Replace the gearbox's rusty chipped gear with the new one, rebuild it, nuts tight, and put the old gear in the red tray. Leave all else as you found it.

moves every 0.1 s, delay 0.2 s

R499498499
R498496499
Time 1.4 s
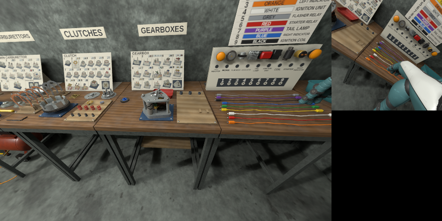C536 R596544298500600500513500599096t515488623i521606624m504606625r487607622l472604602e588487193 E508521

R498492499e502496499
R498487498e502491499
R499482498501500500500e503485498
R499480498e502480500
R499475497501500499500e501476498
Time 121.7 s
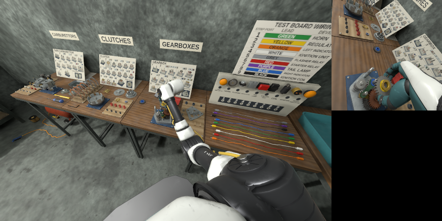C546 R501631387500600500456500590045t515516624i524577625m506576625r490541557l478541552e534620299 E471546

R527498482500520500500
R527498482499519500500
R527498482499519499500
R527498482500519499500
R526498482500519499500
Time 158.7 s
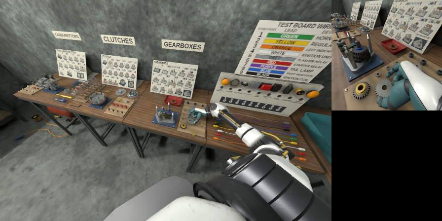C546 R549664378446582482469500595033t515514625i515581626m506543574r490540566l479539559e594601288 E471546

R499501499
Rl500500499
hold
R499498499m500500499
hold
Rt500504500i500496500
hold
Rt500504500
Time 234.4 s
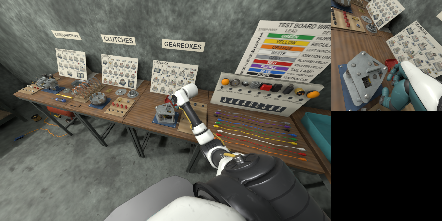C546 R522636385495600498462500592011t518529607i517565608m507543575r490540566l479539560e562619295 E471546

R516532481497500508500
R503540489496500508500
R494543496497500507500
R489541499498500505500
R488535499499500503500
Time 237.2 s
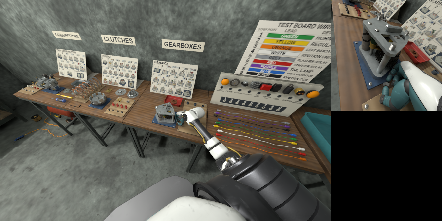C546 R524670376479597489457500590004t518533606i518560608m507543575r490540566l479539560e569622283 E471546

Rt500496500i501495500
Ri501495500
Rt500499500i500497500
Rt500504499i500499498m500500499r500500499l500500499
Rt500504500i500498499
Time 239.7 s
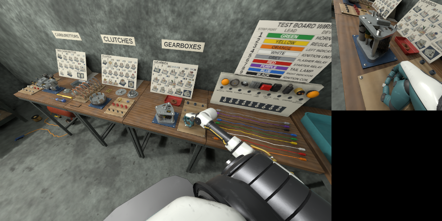C546 R539667370478597489457500590000t518534607i522552609m507545563r490542556l478542551e590611279 E471546

hold
hold
R498500500
hold
hold
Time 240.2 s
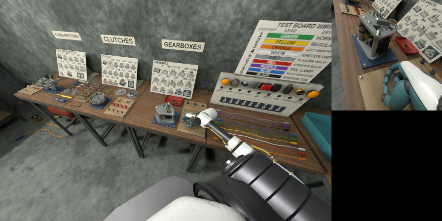C546 R539667370479597489457500590000t517534607i523552609m507545563r489542556l478542551e590611279 E471546

R499499500t502505497r500501500
hold
Rt502504498i498493495
Rt501501499i499498498r500499500
Rt500499500i501501500
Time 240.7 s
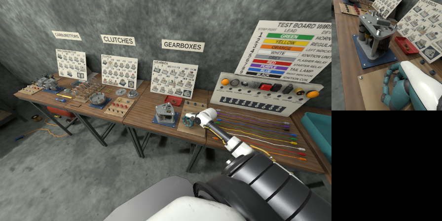C546 R539667370479597489457500590000t517534607i523552609m507545563r490543556l478542551e589611279 E471546

Rt500496500i502503500
Rt500494500i502505500
Rt498485500i500518500m500499505r500499504l500498503
Rt499491501i497516500m499500506l501497505
Rt500496499i495512499m499500507r500499507l500499503
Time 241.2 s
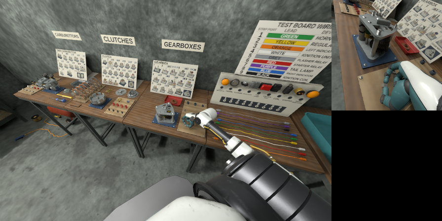C546 R539667370479597489457500590010t517527607i524559609m507544564r490542557l478542551e589611279 E471546

Rm499500506l501499505
Ri496501499m500499505r500500504
Rt500501500r500500502l501499504
R499499499501500499500i498500500r500500502
R499499499501500498500
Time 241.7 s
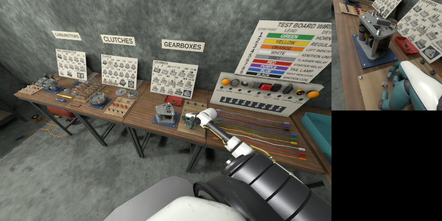C546 R539667370479597489457500590019t517523606i518571607m506543574r490541564l479539558e589611279 E471546

R498500498501500498500
R498499498502500498500
R498499498502500497500
R498499499501500497500
R498500499501500497500
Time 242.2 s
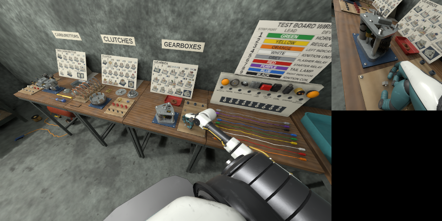C546 R539668370482598492457500590019t517523606i517571608m506543574r490541566l479539559e589613277 E471546

R499500498501500497500
R499500498501500497500
R499500498501500497500
R498499499
hold
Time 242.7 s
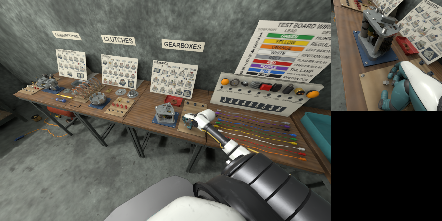C546 R539669369487599493457500590019t517523606i517571608m506543574r490541566l479539559e587615276 E471546

hold
hold
R499499499501498500500
R499499499501497499500
R499498499501497499500
R499498499501497499500
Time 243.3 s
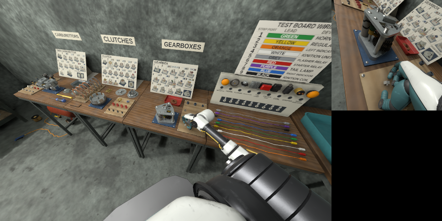C546 R539669369488599494455500589019t517523606i517571608m506543574r490541566l479539559e587615276 E471546

R500498498500496499500
R500499498500496499500
R499499499501497499500
R499499499501497499500
R499498499501496499500
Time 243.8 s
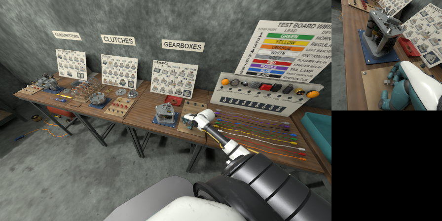C546 R539669368490599494450500586019t517523606i517571608m506543574r490541566l479539559e587614277 E471546

R499498499500496499500
R499498499500497499500
R499499499501497499500
R499499498501496499500
R500499498500496499500
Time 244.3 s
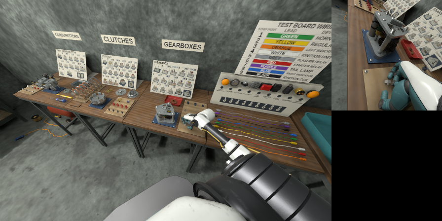C546 R539669368492600495444500583019t517523606i517571608m506543574r490541566l479539559e588613277 E471546

R500498499500497499500
R500498499501498500500
R500498499501498500500
R500499499500498500500
R500499499500498499500
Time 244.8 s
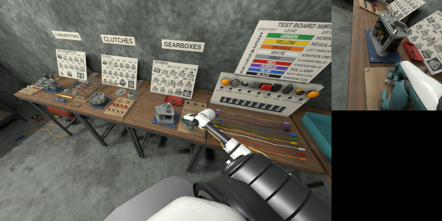C546 R540669368493600496440499580019t517523606i517571608m506543574r490541566l479539559e589612277 E471546

R500498499500498499500
R500498499500498499500
R501498499500498500500
R501498498
R502498497500499500500
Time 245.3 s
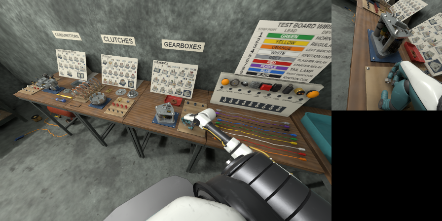C546 R540668367495600495437500578019t517523606i517571608m506543574r490541566l479539559e589612278 E471546

R502498496
R503497496
R502496497501499499500
R501495499502498498500
R499495501502497498500
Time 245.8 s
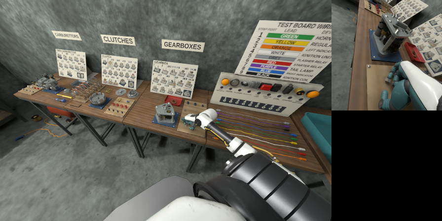C546 R542668366495600496436500577019t517523606i517571608m506543574r490541566l479539559e592609278 E471546

R498494503502497497500
R497493504502496497500
R497493503502496497500
R498495502
hold
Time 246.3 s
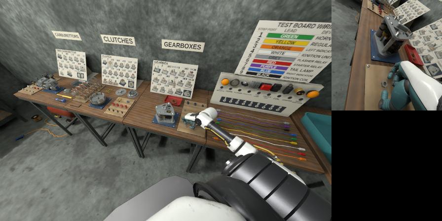C546 R542665368500600499431500573019t517523606i517571608m506543574r490541566l479539559e592609279 E471546

hold
hold
R498504500501498500500t500502500i500498500
R497509501501496500500t500504499i500496499m500500498r500500498l500500499
R497512501500497500500t500501500i500499500m500501500r500499500l500500501
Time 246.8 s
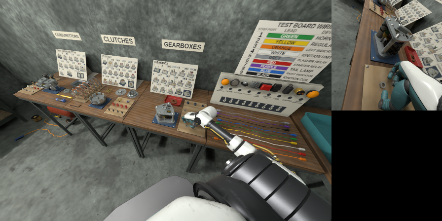C546 R541666368500600500430500571017t517524606i517570608m506543574r490541566l479539559e591610279 E471546

R499511501t500503499i500497499m500500499r500500499l500500499
R499507500t500499500i500499500m500500501r500500501l500500501
Rt500502499i500497499m500500499r500500499l500500499
Rt500499501i500501501m500500501r500500501l500500501
hold
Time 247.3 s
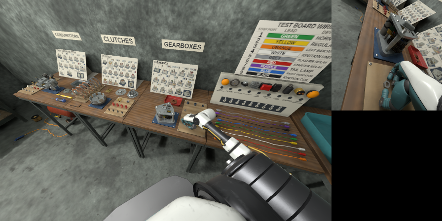C546 R541670368500600500428500570014t517526606i517568608m506543574r490540565l478539560e588613279 E471546

hold
Rt500505500i500495500
Rl501500500
hold
Ri501495500
Ri501495500
Rt500497500
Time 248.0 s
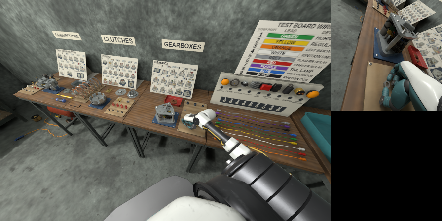C546 R541670368500600500428500570007t517531606i518563608m506543574r490540566l479539560e588613278 E471546

Rt501499499i500499499
Rt501503498i500498498m500500498r500500498l500500498
Rt501508497i501496497m500500497r500500497l500500497
Ri501495497m500500497l501500497
R499494499t500507498i501493497m500500497r500500497l501500497
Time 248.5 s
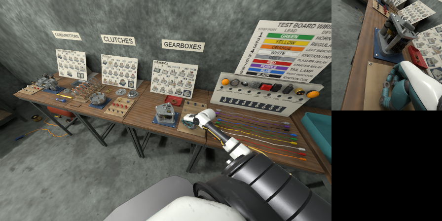C546 R541670368500600500428500570006t518531606i518560607m506543573r490540565l479539559e588613278 E471546

R499487500i501492497m500500497r500500497
R497478501m500500497l500500498
R495471502500502500500m500500497r500500497l500500498
R493463503500503500500
R492454504500504500500m500500497r500501497l500501498
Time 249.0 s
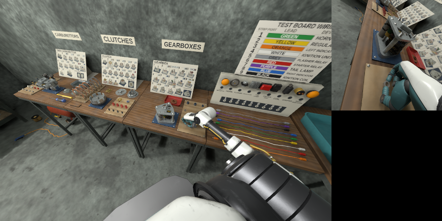C546 R540663369500600500429500570005t518532606i518560608m506543568r490540560l479539555e591609280 E471546

R489447506500505500500
R485447508500506500500
R477457511500505500500m500501498r500501499l500501498
R467473515500505500500
R458486518500504500500
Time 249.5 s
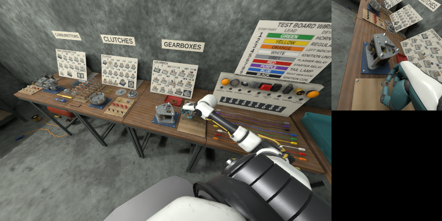C546 R535641372500600501435500576004t518532606i518560608m506543565r490541558l479540553e592603288 E471546

R451494520500504500500m500501499r499501499l500501499
R449498521500504500500
R447500521500504500500
R448500520500504499500
R449499520500504499500
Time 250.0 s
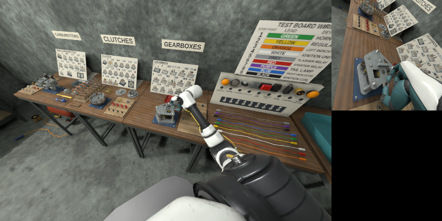C546 R510636383499600500442499581005t518532606i518560608m506545563r490542556l478542551e551620297 E471546

R452499519501504499500
R458500516501503499500
R468503512501503500500
R481509507
R493512502
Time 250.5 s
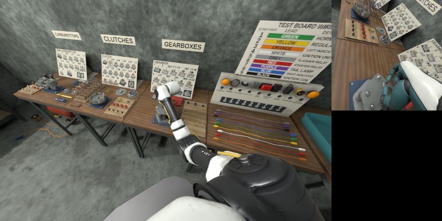C546 R489636392500600499446501584005t518532606i518560608m506545563r490542556l478542551e523616302 E471546

R498508499
hold
hold
hold
hold
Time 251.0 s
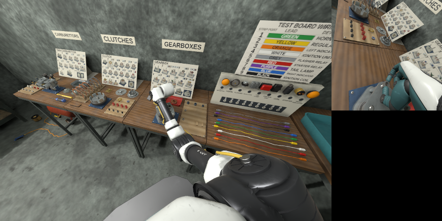C546 R486640394500600500447500585005t518532606i518560608m506545563r490542556l478542551e521616301 E471546

hold
R501498498
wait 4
R500500499
R500502499
R500503498
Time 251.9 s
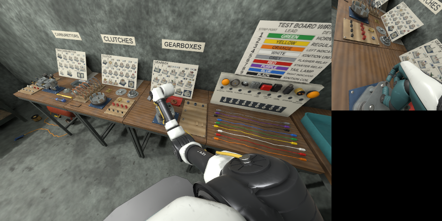C546 R486640393500600500447500585005t518532606i518560608m506545563r490542556l478542551e522616301 E471546

R499503498
R499503498
R499503498
hold
R500499498t500506497i502491495r500501500
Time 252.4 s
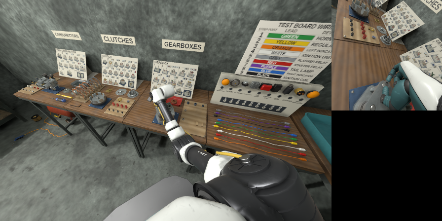C546 R486643393500600500447500585005t518532606i518560608m506545563r490542556l478542551e522617300 E471546

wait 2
Rt500504498i501494497
R499497498t500501500i500498500
Rt500498500i500502500
R499495498t500496500i499504500
R500488498t500493500i499508499m500500501r500499501l500500501
R501480499i499508499m500499505r500498504l500498504
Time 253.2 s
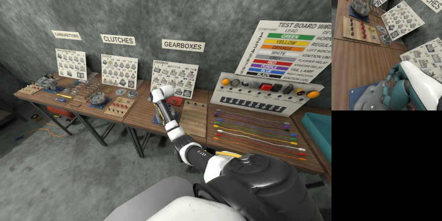C546 R486643393500600500447500585008t518531606i518562609m506545563r490543556l478542550e522617300 E471546

R505480501500501500500i499505499m500498507r500499504l501497504
R511486502500503500500i499501500m500498508r500499503l501499504
R523493505500505500500i500499500m500500506r501498504l501500502
R535497508500507500500i500499500m500500504l500500502
R547498511500509500500r500498503
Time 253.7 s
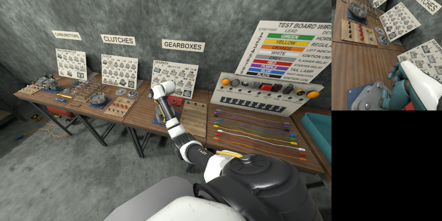C546 R491636395500600500451500587016t518525607i517569608m506543571r490541561l478540555e525616303 E471546

R552498512500510500500m500500502r500500502l500500502
R554498512500511500500
R554498512500511499500r500501501l500500502
R554497513500511499500r500501501
R553499513500511500500r500501501
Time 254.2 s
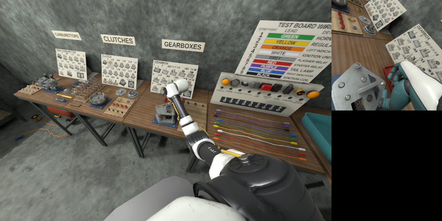C546 R514636401500600500465500594016t518525607i517569608m506543574r491539564l478540558e544614306 E471546

R553505512500511500500l501500501
R548512511501510500500
R534528507501507500500
R517543503
R505550500
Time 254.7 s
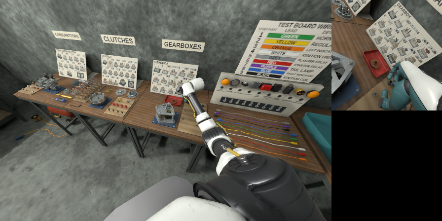C546 R542642408499600500484500599016t518525607i517569608m506543574r491540566l479539559e558610306 E471546

R500546499
R499536498
R499524498
R500510498
R499502498
